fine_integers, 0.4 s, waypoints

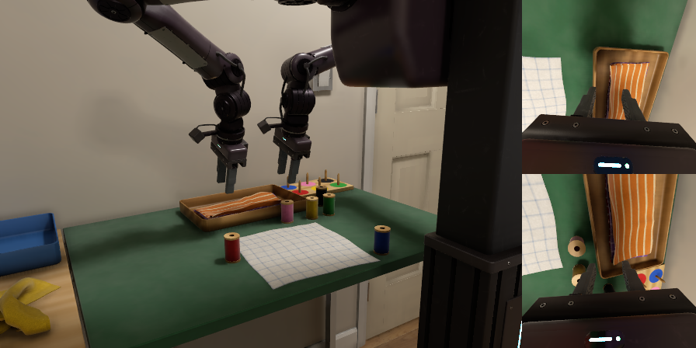R 464 30 897, 29 1 -96, 96 5 29, 43. L 458 209 898, 30 1 -95, 95 4 30, 43. Base. Camera -472 554 1164, 88 -42 -24, -44 -90 -2
46385,2977,89731,20166,21178,3060,4339,45801,20944,89841,20147,21066,3207,4295,0,0,0

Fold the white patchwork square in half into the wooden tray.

30841,3222,89102,22253,21614,478,4339,31437,21116,88993,22138,21572,661,4295,-8,-8,-2
